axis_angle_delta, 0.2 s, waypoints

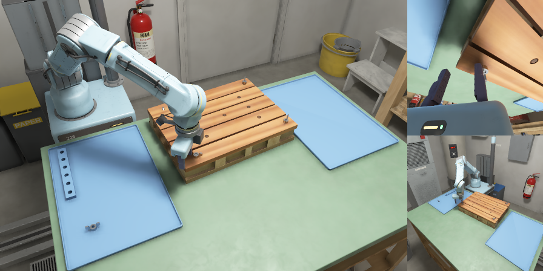R 600 278 103, 0 -1 -100, -73 68 -1, 49. Base. Camera 1233 40 821, -66 30 -69, 41 91 0

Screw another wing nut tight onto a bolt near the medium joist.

position: 0.1 0.9 1.0; rotation: 0.02 0.98 -0.19 0.1
base: 0.0 0.0 0.0
